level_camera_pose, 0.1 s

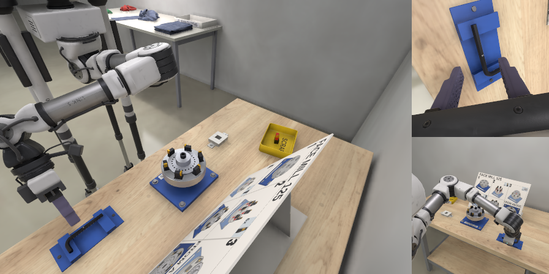R -306 455 247, 38 86 -33, 65 -50 -57, 50. Base. Camera 1329, 1 64 77, 100 -2 0
R424614312538586467565450443050 B500500500

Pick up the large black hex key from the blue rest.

R425616311538586468566450444015
